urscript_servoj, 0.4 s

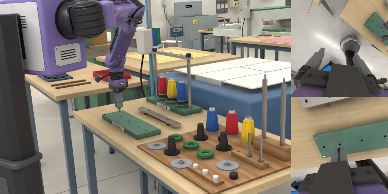R joints 97 -8 40 70 -45 -55 102, 494 27 72, 0 0 -100, -43 -90 1, 7. L joints 170 87 25 131 -34 -124 86, 360 330 364, 0 0 -100, 0 -100 0, 94. Torso joints 839. Base. Camera -784 -1088 534, 77 58 -25, 59 -81 -6
servoj([1.6924, -0.1405, 0.7008, 1.2249, -0.7772, -0.9614, 1.7867]) # right
rq_move(236) # right
servoj([2.9723, 1.5138, 0.4431, 2.2922, -0.5956, -2.1571, 1.5079]) # left
rq_move(0) # left
set_torso([0.839])
set_base([0.000, 0.000, 0.0000])

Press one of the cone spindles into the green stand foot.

servoj([1.6278, -0.1496, 0.6791, 1.1635, -0.7891, -0.9333, 1.7498]) # right
rq_move(255) # right
servoj([2.9734, 1.5161, 0.4430, 2.2933, -0.5948, -2.1601, 1.5102]) # left
set_base([0.000, 0.000, -0.0001])
